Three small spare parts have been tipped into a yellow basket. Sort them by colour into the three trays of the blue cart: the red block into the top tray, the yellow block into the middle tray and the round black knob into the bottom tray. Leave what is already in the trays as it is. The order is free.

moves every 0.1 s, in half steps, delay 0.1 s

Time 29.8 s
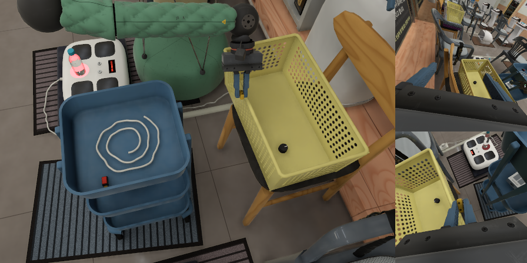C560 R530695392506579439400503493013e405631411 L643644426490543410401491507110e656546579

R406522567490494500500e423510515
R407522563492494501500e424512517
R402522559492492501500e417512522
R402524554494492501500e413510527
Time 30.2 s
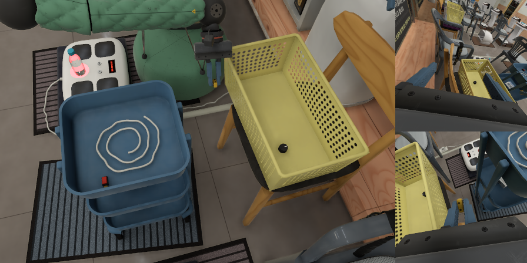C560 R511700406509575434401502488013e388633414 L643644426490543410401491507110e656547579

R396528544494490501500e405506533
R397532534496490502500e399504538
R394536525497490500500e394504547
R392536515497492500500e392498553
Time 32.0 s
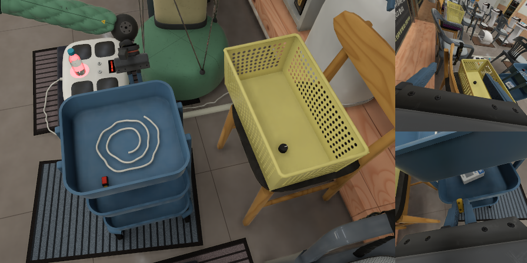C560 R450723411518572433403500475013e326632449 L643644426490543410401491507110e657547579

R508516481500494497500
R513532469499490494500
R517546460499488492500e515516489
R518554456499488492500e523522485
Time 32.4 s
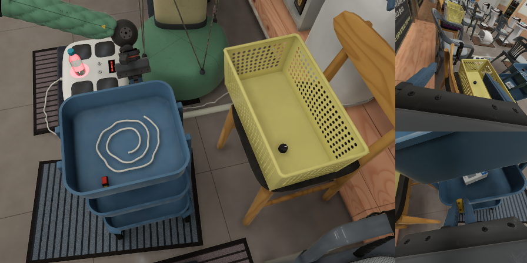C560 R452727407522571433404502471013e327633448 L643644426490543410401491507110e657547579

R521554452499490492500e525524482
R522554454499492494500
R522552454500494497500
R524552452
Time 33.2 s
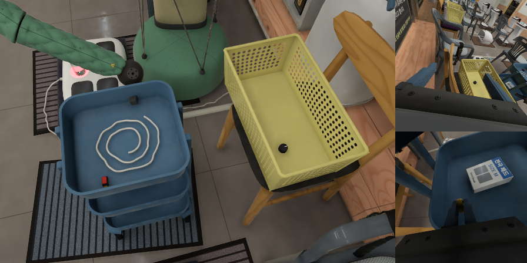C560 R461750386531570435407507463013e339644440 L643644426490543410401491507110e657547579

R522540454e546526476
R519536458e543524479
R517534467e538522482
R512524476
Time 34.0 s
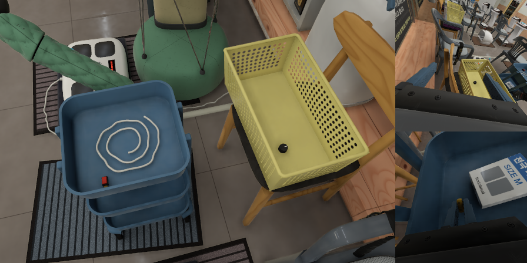C560 R468763372531570435407507463024e351652434 L643644426490543410401491507110e656547579

hold
hold
hold
hold
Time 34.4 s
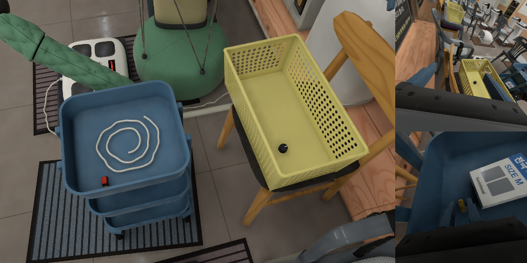C560 R468763372531570435407507463026e351652434 L643644426490543410401491507110e656547579

R494486511500500497500
R488474521
R482464534e474480510
R477456543e470474511
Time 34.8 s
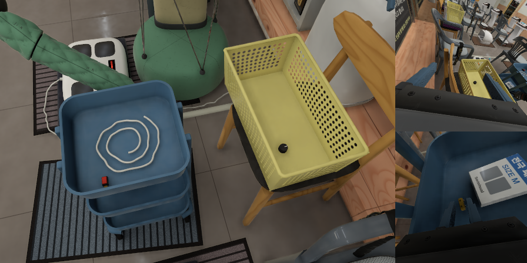C560 R467760375532569435407508463026e347650436 L643644426490543410401491507110e656547579

R477452551e466476516
R472452552e461474519
R474450551e464474519
R474448551e462472521
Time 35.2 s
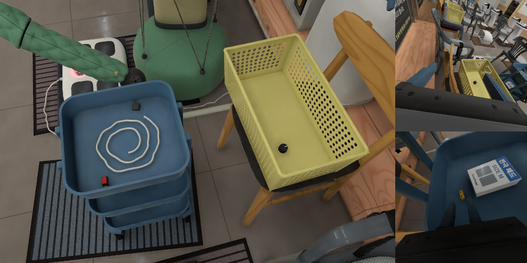C560 R462751384532569435407508463026e340645440 L643644426490543410401491507110e657547579

R474444554e460470524
R481442554500500500505e468472520
R498442553502502501500e484476507
R518442551503504500511e504482493
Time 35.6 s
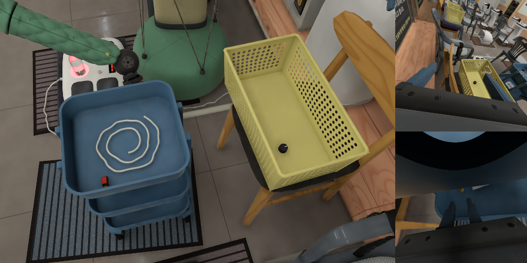C560 R457740395532569435407508463026e332639445 L643644426490543410401491507110e657547579

R535440552504506501500e521484478
R545440550505506504507e532484467 L499496502
R550438546506506505500e544482459
R553438546507504504506e551480457
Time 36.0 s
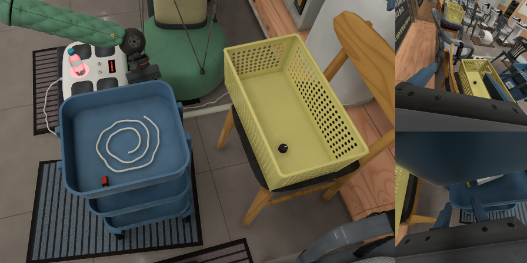C560 R464728406529571436406508467044e334635442 L643644426490543410401491507110e657547579

R559436541507504504500e562476450
R566436533509502505504e570472446
R574436527511502506500e584470442
R581436518509502508503e592466438
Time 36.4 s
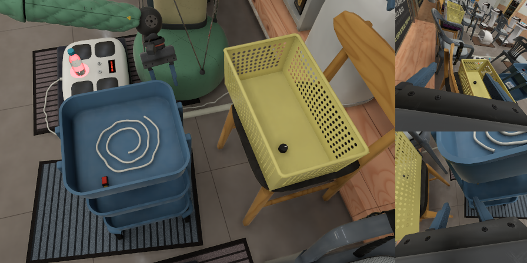C560 R476715414525576440405507470054e345630433 L643644426490543410401491507110e657547579

R587442507509502508500e606466440
R592444495508502506500e607468445
R592452485508504506500e605472451
R597458476507504504500e612476458 L496496502
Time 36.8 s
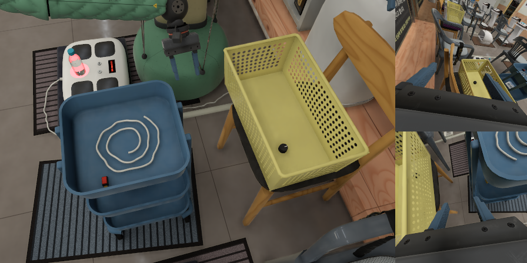C560 R497702415519581445404503472057e371622418 L643644426490543410401491507110e656547579

R597464471505506504500e607484464
R599464465503508503500e613488469
R597470463502510501500e611496475
R599472462497512500500e610500479
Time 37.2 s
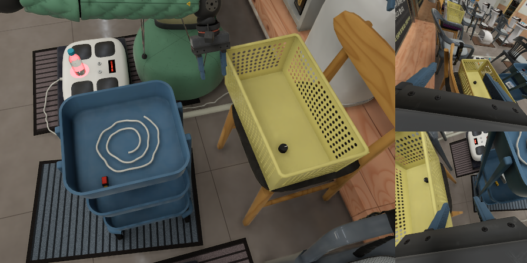C560 R515696409514584447403501476057e388619413 L643644426490543410401492507110e656546578

R600478463497514500500e619504484
R600488463496516499500e618508488
R597500461496516499500e616514494
R595514459494516501500e617524500
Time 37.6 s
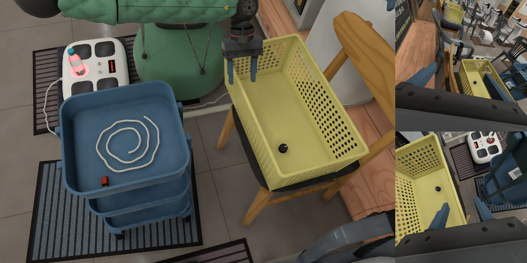C560 R536692401508583445401501486057e411618409 L643644426490543410401491507110e656546578

R593532460493514499500e614534506
R585548463493512499500e605544511
R573566464496510499500e598554516
R564578467496508499500e587562520
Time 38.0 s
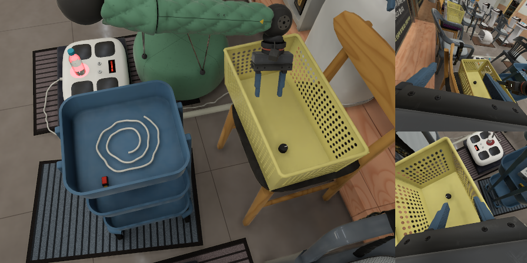C560 R556699392502581442400500497057e433624410 L643644426490543410401491507110e656546578

R554586469497506497500e577564522
R547592471e571566524
R537594474e559568525
R529586477500500500500e549560525
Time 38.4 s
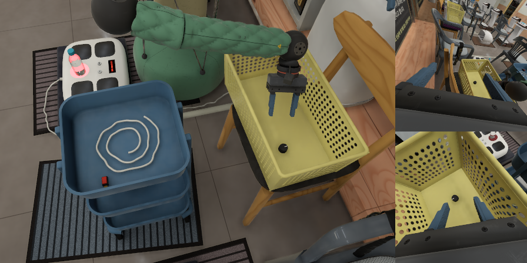C560 R569716385499581441400500502057e448635414 L643644426490543410401491507110e656546578

R522574482e545552524
R519556487e535540521
R510540490
R507524495
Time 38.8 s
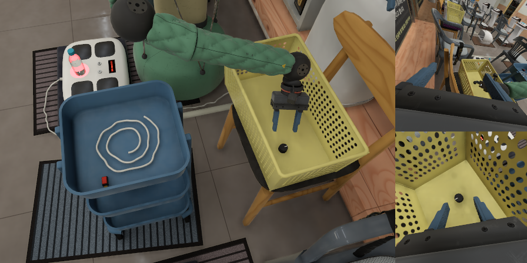C560 R574732381498581441400500503057e456645418 L643644426490543410401491507110e656546578

R503510497501500498500
hold
hold
hold
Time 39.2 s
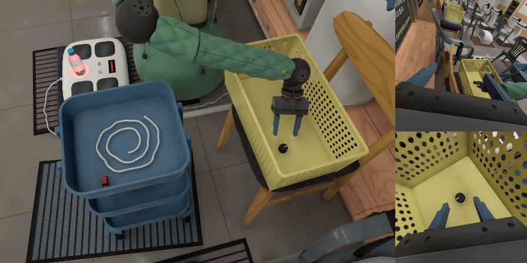C560 R576736380499581442400500502057e457647419 L643644426490543410401491507110e656546578

R501508496
R505522491499500502500
R504536485
R505540481e526526519
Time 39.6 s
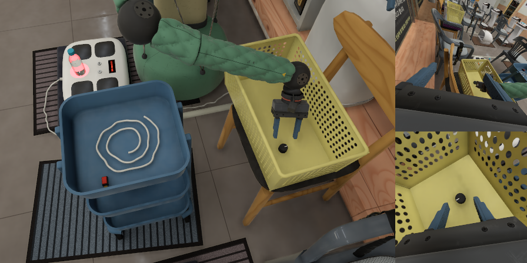C560 R576739379498581441400500502057e458649420 L643644426490543410401491507110e656546578

R502540478
R501534480
R497524485
R498514490
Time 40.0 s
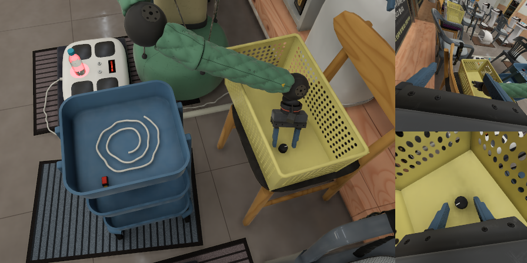C560 R577748374498581441400500502057e462654422 L643644426490543410401491507110e656546578

R500506497
hold
R499496502
hold
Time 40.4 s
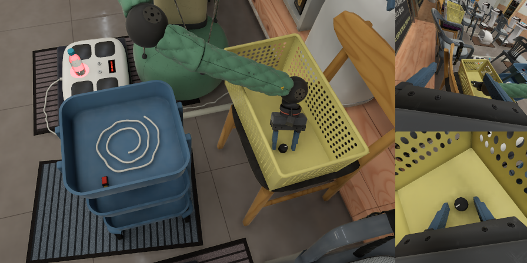C560 R577750373498581441400500502057e462655423 L643644426490543410401491507110e656546578

hold
hold
R499496502500498500468
hold
hold
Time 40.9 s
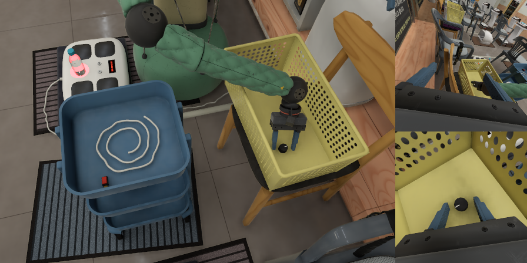C560 R577750373499581441400500502049e462655423 L643644426490543410401491507110e656546578

hold
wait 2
R499498502498500499495
hold
hold
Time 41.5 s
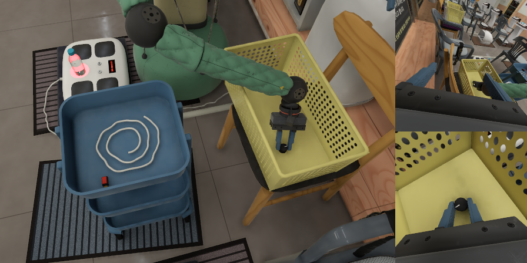C560 R577750373499581441400500502029e462655423 L643644426490543410401491507110e656546578

R498484509503502500500
R499470517e507488498
R498448527e502476491
R493434533e495470488
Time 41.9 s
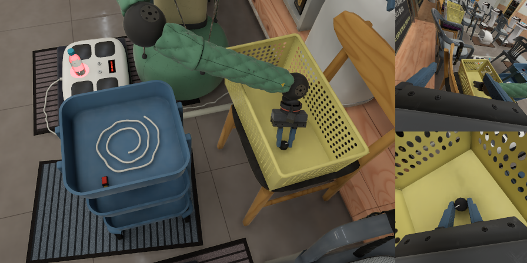C560 R577746375499581442400500502029e461654422 L643644426490543410401491507110e656546578

R483422533e483464483
R474420528e474462481
R464416522e465460479
R458416520499500502500e462458480
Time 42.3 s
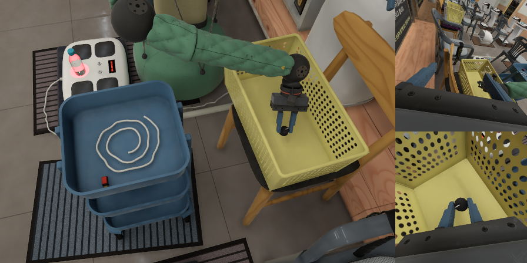C560 R573730382499581442400500502029e455645418 L643644426490543410401491507110e656545578

R454414519e457454480
R452414517e456454482
R449414518500496500500e450452482
R445414520502494501500e446452484
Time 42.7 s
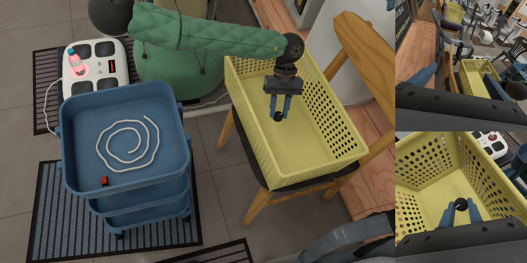C560 R564713386499581441400500502029e444634413 L643644426490543410401491507110e656546578

R440418523502494501500e439452486
R432424527502492501500
R421438531500490503500
R412452534500486503500e419468495
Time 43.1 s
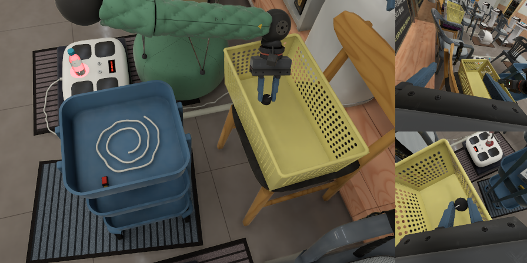C560 R551697391502581442400499496029e429623409 L643644426490543410401491507110e656546579

R407476540502484501500e410476499
R402496544502484501500e402486502
R402520544499484502500e411504507
R408536543499482502500e416514511
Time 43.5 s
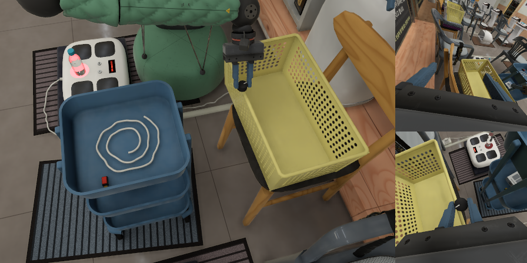C560 R531693399508581442401498484029e409617409 L643644426490543410401491507110e656546579

R412550544499484502500e417520512
R413554543499486502500e425526516 L499496502
R416558542497486500500e425532519
R417560541498488499500e427538523
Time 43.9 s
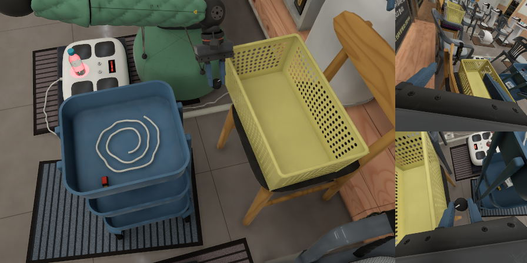C560 R513704408514580442404497473029e391620412 L643644426490543410401491507110e656546579

R420564538497492497500e431538524
R421566533496494499500e436538525
R422570529496496499500e435546529
R423574525495498496500e434550533
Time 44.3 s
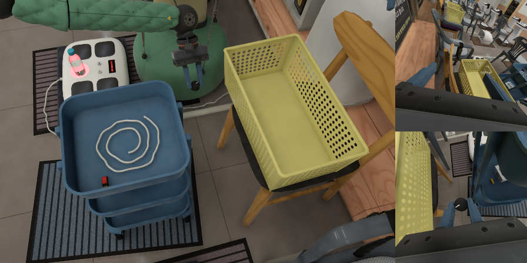C560 R496718415518579441406497467029e374628418 L643643426490543410401491507110e656547579

R422576519495500496500e438546534
R425578513494502498500e442548535
R427582507494504498500e445552538
R432584501495504496500e451548537
